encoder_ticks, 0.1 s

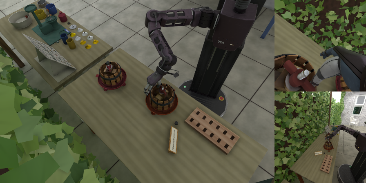R joints 107 61 -120 113 46 -71 94, 532 -303 194, 9 -5 -99, 86 -51 10, 76, tips 10 1 105, 20 90 104, 6 90 105, -9 34 56, -18 34 49. Torso joints 670. Base. Camera 1086 -84 1082, -47 -28 -83, -42 90 -7
3268,2746,682,3331,2576,1243,3122,76,10,1,105,20,90,104,6,90,105,-9,34,56,-18,34,49,670,0,0,2048

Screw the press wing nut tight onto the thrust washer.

3270,2749,681,3340,2577,1240,3123,81,9,-16,98,20,84,105,5,84,105,-9,33,55,-18,33,50,670,0,0,2048
